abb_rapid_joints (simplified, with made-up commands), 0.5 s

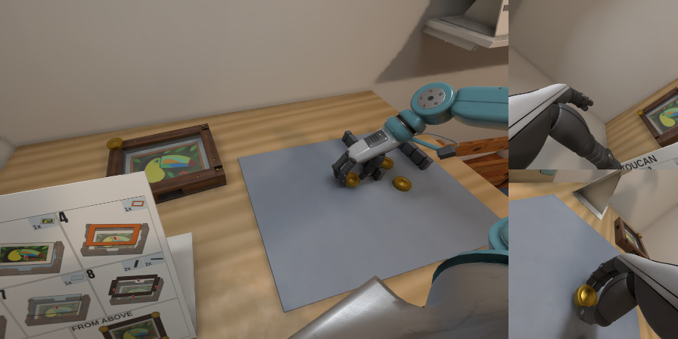R joints 65 101 -73 110 128 -54 -77, 364 -424 33, 0 0 -100, 38 93 -1, 37, tips 15 21 124, 24 72 125, 6 72 125. L joints 22 139 51 116 118 -72 58, 387 190 483, 31 0 -95, -95 0 -31, 96, tips 15 12 123, 21 -106 124, 4 -106 125. Torso joints 207. Base. Head -28 49. Camera 180 -37 457, 58 -31 -75, -47 -88 0
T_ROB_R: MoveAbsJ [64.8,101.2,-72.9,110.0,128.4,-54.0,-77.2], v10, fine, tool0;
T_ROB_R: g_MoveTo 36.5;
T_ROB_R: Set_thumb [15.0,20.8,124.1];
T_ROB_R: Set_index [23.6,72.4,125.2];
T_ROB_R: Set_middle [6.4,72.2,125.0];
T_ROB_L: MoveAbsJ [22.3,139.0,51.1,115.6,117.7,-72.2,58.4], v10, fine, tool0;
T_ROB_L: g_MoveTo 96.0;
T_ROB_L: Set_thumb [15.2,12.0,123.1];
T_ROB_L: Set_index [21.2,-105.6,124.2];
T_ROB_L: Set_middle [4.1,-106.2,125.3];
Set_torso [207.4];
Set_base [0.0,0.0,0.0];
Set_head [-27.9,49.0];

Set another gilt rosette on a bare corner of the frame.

T_ROB_R: MoveAbsJ [65.1,90.9,-64.1,120.0,112.3,-52.6,-49.9], v300, fine, tool0;
T_ROB_R: g_MoveTo 21.6;
T_ROB_R: Set_thumb [15.8,34.2,121.5];
T_ROB_R: Set_index [22.9,66.3,124.2];
T_ROB_R: Set_middle [6.3,65.3,123.1];
Set_base [0.0,0.1,0.0];
